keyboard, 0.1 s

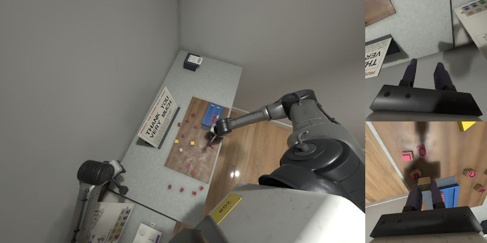R 210 870 247, -7 100 3, -90 -8 44, 23. L -299 667 7, 0 100 0, -77 0 -64, 40. Base. Head -40 69. Camera 965, 0 93 36, 100 0 0

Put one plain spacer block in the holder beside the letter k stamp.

R> d7 w25 x23
